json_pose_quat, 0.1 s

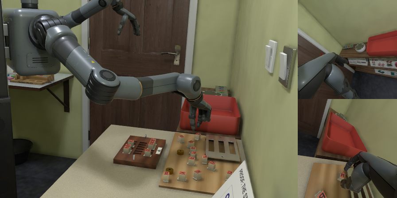R 600 -431 74, -1 0 -100, 98 21 -1, 16, tips 17 24 124, 25 69 125, 6 44 75, -13 40 66. L 589 148 413, 0 0 -100, -100 0 0, 96, tips 17 13 122, 29 -106 123, 6 -107 125, -18 -107 121. Camera -251 -1317 506, 54 80 -26, 83 -55 5
{"right": {"position": [0.600, -0.431, 0.074], "rotation": [0.003, -0.627, -0.779, 0.003], "gripper": 0.016, "thumb": [0.017, 0.024, 0.124], "index": [0.025, 0.069, 0.125], "middle": [0.006, 0.044, 0.075], "ring": [-0.013, 0.040, 0.066]}, "left": {"position": [0.589, 0.148, 0.413], "rotation": [0.000, 0.708, -0.707, -0.001], "gripper": 0.096, "thumb": [0.017, 0.013, 0.122], "index": [0.029, -0.106, 0.123], "middle": [0.006, -0.107, 0.125], "ring": [-0.018, -0.107, 0.121]}}

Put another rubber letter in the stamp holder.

{"right": {"position": [0.613, -0.433, 0.071], "rotation": [-0.002, -0.657, -0.754, 0.005]}, "left": {"position": [0.588, 0.148, 0.414]}}
